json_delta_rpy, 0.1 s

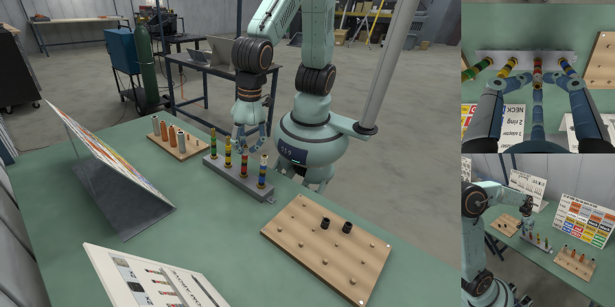R 402 38 138, 1 0 -100, 49 87 0, 21, tips 0 -19 146, 15 9 146, -17 9 146. Base. Camera 833 404 496, -59 -58 -56, -71 70 2

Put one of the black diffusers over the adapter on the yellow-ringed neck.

{"arm": {"grip": 0.18}}
